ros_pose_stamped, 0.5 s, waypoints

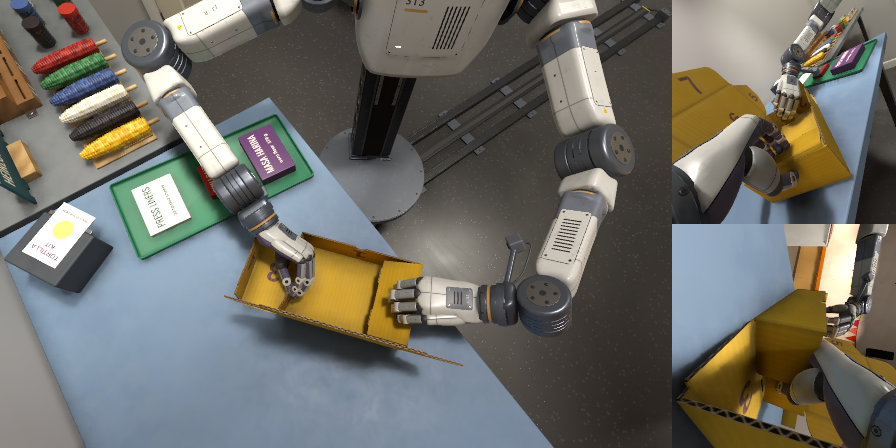R 602 -267 836, 80 -5 -60, 8 100 2, 0, tips 14 42 124, 21 57 126, 4 53 126, -13 51 120, -27 51 109. L 627 -48 883, -5 -36 -93, 13 92 -36, 33, tips 15 -21 124, 20 -69 125, 4 -70 125, -13 -67 121, -28 -68 109. Base. Camera 735 -217 1537, -36 5 -93, 1 100 5
right_pose: {position: {x: 0.6019, y: -0.2666, z: 0.8362}, orientation: {x: 0.039, y: 0.892, z: -0.009, w: 0.450}}
right_gripper: {position: 0.0000}
right_thumb: {thumb_x: 0.0142, thumb_y: 0.0418, thumb_z: 0.1242}
right_index: {index_x: 0.0211, index_y: 0.0568, index_z: 0.1262}
right_middle: {middle_x: 0.0045, middle_y: 0.0528, middle_z: 0.1261}
right_ring: {ring_x: -0.0125, ring_y: 0.0514, ring_z: 0.1203}
right_little: {little_x: -0.0271, little_y: 0.0514, little_z: 0.1088}
left_pose: {position: {x: 0.6268, y: -0.0477, z: 0.8832}, orientation: {x: -0.070, y: -0.981, z: 0.183, w: 0.012}}
left_gripper: {position: 0.0335}
left_thumb: {thumb_x: 0.0154, thumb_y: -0.0208, thumb_z: 0.1242}
left_index: {index_x: 0.0204, index_y: -0.0688, index_z: 0.1245}
left_middle: {middle_x: 0.0043, middle_y: -0.0697, middle_z: 0.1248}
left_ring: {ring_x: -0.0126, ring_y: -0.0671, ring_z: 0.1212}
left_little: {little_x: -0.0278, little_y: -0.0685, little_z: 0.1090}
base: {forward: 0.0000, left: 0.0000, turn_left: 0.000}

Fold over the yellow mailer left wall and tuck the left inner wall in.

right_pose: {position: {x: 0.6038, y: -0.2678, z: 0.8266}, orientation: {x: 0.034, y: 0.888, z: -0.009, w: 0.459}}
right_thumb: {thumb_x: 0.0143, thumb_y: 0.0607, thumb_z: 0.1164}
right_index: {index_x: 0.0200, index_y: 0.0437, index_z: 0.1210}
right_middle: {middle_x: 0.0041, middle_y: 0.0469, middle_z: 0.1227}
right_ring: {ring_x: -0.0121, ring_y: 0.0507, ring_z: 0.1203}
right_little: {little_x: -0.0269, little_y: 0.0513, little_z: 0.1088}
left_pose: {position: {x: 0.6310, y: -0.0475, z: 0.8582}, orientation: {x: -0.085, y: -0.993, z: 0.082, w: 0.008}}
left_gripper: {position: 0.0342}
left_thumb: {thumb_x: 0.0154, thumb_y: -0.0218, thumb_z: 0.1242}
left_index: {index_x: 0.0214, index_y: -0.0693, index_z: 0.1253}
left_middle: {middle_x: 0.0043, middle_y: -0.0696, middle_z: 0.1248}
left_ring: {ring_x: -0.0126, ring_y: -0.0683, ring_z: 0.1212}
left_little: {little_x: -0.0278, little_y: -0.0715, little_z: 0.1090}
base: {forward: 0.0000, left: -0.0001, turn_left: 0.000}
